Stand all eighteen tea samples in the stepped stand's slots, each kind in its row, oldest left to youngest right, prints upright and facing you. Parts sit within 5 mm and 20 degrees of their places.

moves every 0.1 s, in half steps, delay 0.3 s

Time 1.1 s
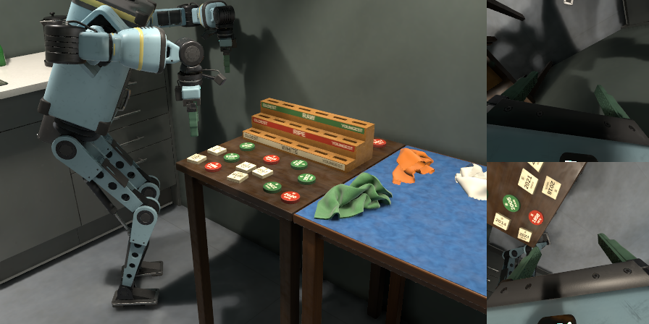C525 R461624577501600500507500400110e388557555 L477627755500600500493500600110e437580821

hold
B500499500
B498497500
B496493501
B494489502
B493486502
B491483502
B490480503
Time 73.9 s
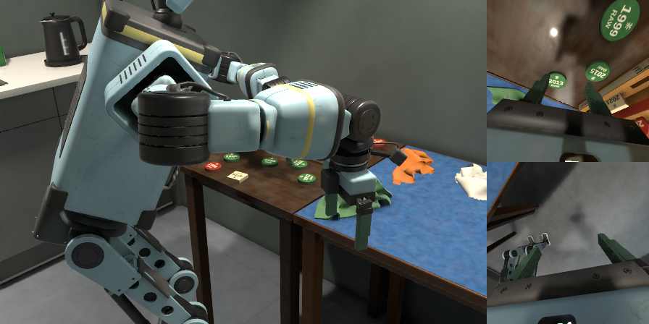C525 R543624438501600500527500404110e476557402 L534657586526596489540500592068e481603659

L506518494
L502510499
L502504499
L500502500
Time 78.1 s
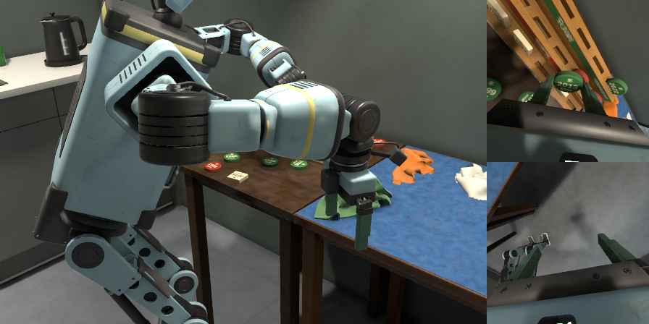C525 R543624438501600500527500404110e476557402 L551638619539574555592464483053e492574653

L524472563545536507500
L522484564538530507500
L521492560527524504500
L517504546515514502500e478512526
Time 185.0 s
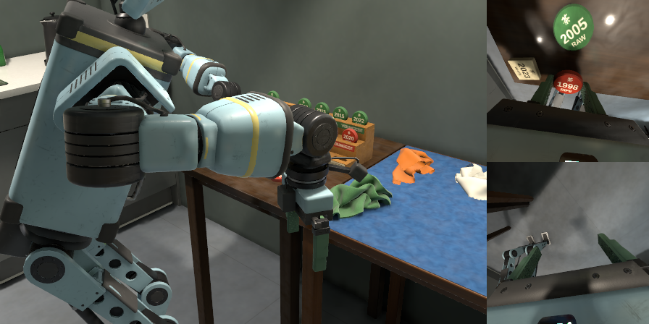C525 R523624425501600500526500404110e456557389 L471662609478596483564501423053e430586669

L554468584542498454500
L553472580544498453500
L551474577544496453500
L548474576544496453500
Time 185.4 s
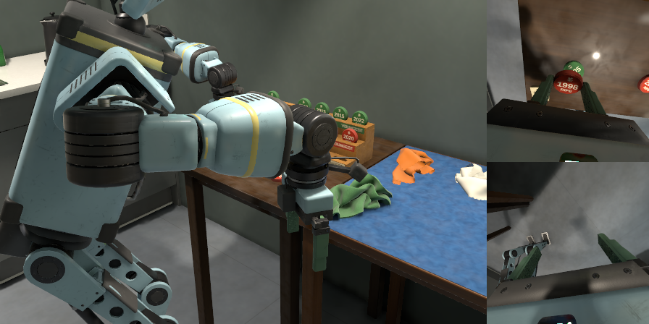C525 R523624425501600500526500404110e456557389 L480654624501600503565502424053e423579672

L548474576545496452500
L549474578545496452500
L549474580545498455500
L552474585543498456500e497512499
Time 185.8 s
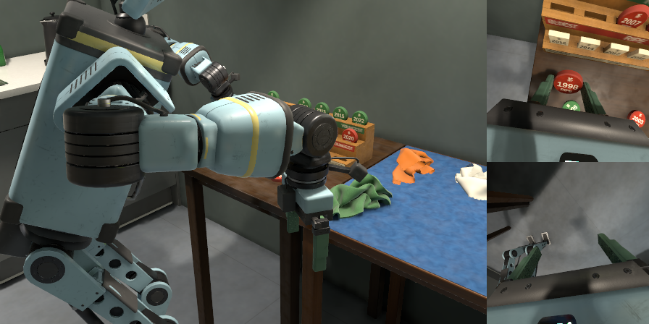C525 R523624425501600500526500404110e456557389 L493647643538585537568502427053e417580673

L554478589540498458500e508510497
L550490582532498465500
L543502568523500476500
L530514547513500487500
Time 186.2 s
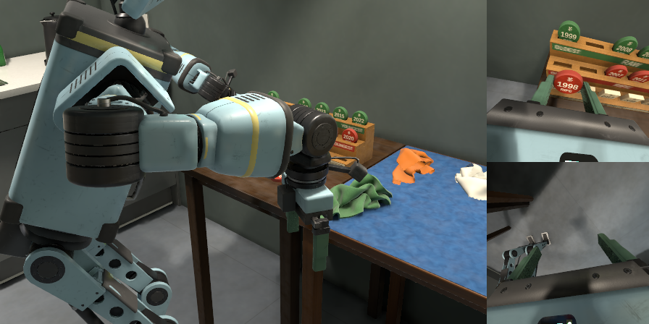C525 R523624425501600500526500404110e456557389 L504641661560552561570501429053e415582673

L518520529
L510518512501500497500
L503512505
L501508502500500500500
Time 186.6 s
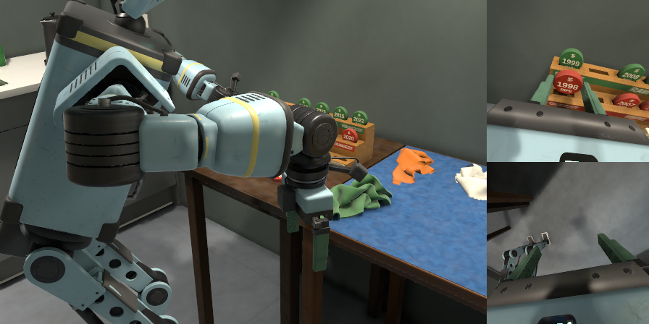C525 R523624425501600500526500404110e456557389 L512641673566534567571501430053e418585672

hold
hold
hold
hold
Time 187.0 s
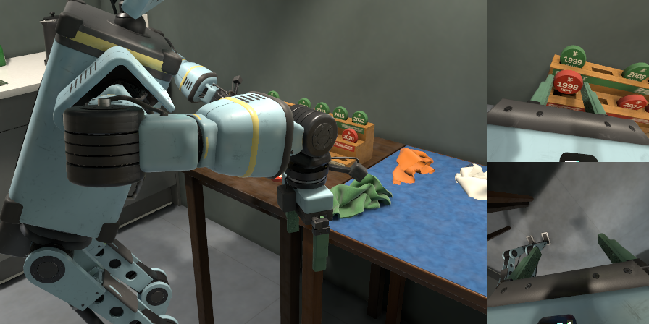C525 R523624425501600500526500404110e456557389 L514644675567532567571500430053e419586672

L502506499
L502512499502502499500
L502514499
L500512500
L500512500
L500514500
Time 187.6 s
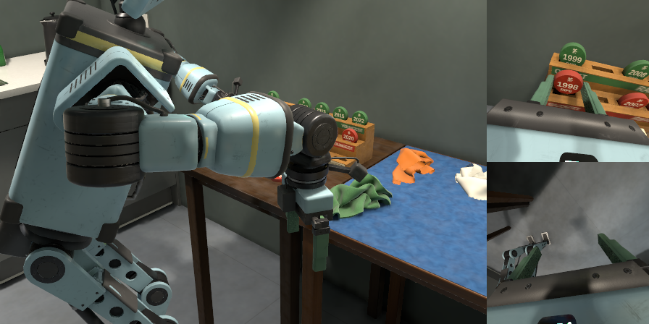C525 R523624425501600500526500404110e456557389 L514646675567532567570500429053e420587672

L500514500
L500512500
L500508500
hold
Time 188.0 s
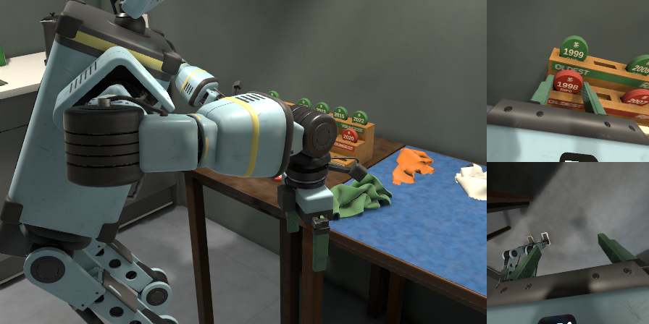C525 R523624425501600500526500404110e456557389 L514649675567532567570500429053e421588671

hold
L500500500
L500500500500500500510
L500500500500500500509
hold
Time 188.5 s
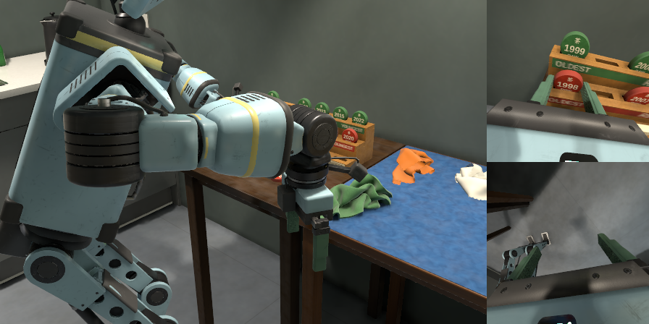C525 R523624425501600500526500404110e456557389 L514650675567532567570500429053e421589671

hold
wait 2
L492488491
L481478481499500503500
L464472466499504510500
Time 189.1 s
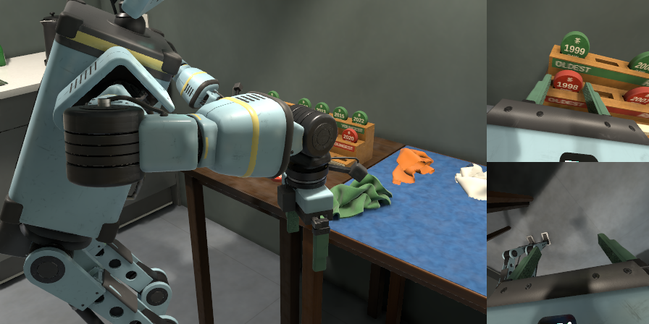C525 R523624425501600500526500404110e456557389 L514650675567532567570500429062e421589671

L450476451498510520500
L444488441496518535500
L443500439496524550500
L447508443495528555500
